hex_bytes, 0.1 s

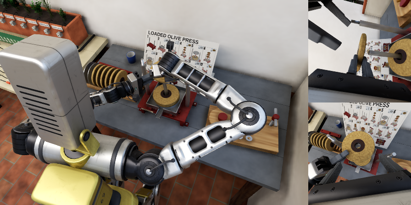R -9 656 624, -6 82 57, 99 0 10, 110. L -69 715 670, 86 5 50, -7 100 2, 14. Base. Camera 999, -8 81 59, 100 9 0

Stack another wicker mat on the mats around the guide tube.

80080080080080080000082A8447EE82A7F17C9FFF800800800
